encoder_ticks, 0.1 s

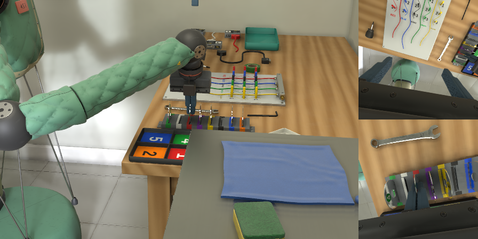R joints 45 55 -39 106 80 -97 -47, 741 -367 54, 1 25 -97, 100 -7 0, 1. L joints 102 21 -85 96 102 -98 76, 741 -75 318, 0 0 -100, 0 -100 0, 110. Torso joints 593. Camera 789 -1730 606, -5 92 -39, 100 6 1
2559,2679,1608,3256,2961,944,1509,1,3210,2283,1084,3136,3208,932,2917,110,593

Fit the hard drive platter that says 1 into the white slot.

2564,2684,1614,3266,2971,934,1518,0,3210,2283,1084,3136,3208,932,2917,110,592
